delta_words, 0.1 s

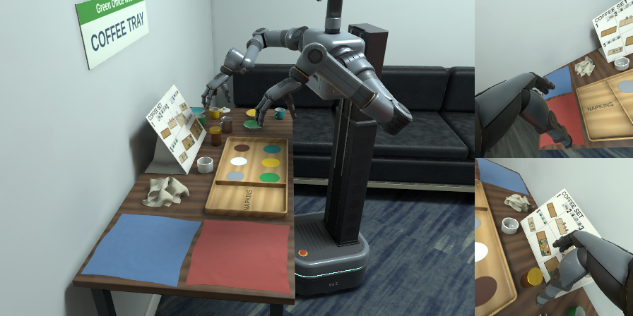R -104 645 1689, 0 100 0, -88 1 -47, 96, tips 17 -13 122, 29 105 124, 6 107 125, -13 40 68. L 116 487 1133, 0 100 0, 98 0 20, 96, tips 17 13 122, 29 -106 123, 6 -107 125, -18 -107 121. Base. Camera 868, -1 49 87, 100 2 0

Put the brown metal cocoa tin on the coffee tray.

R left 2 down 11 close 11t500511502i499492501m500488500r500500499 B500500500
